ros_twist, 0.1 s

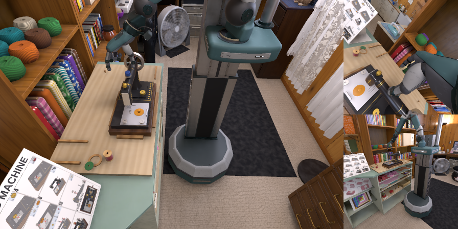R 252 -463 1166, 4 -1 -100, 26 -96 2, 51, tips 15 2 125, 15 93 125, 6 43 74. Base. Camera 883 -262 1606, -66 0 -75, -2 100 2

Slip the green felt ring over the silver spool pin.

twist: {linear: {x: 0.179, y: -0.076, z: -0.088}, angular: {x: 0.07, y: -0.19, z: 0.01}}
gripper: {position: 0.040}
thumb: {thumb_x: 0.000, thumb_y: 0.046, thumb_z: -0.056}
index: {index_x: 0.000, index_y: -0.045, index_z: -0.067}
middle: {middle_x: 0.000, middle_y: 0.000, middle_z: 0.000}
cmd_vel: {linear: {x: 0.000, y: 0.000}, angular: {z: 0.00}}
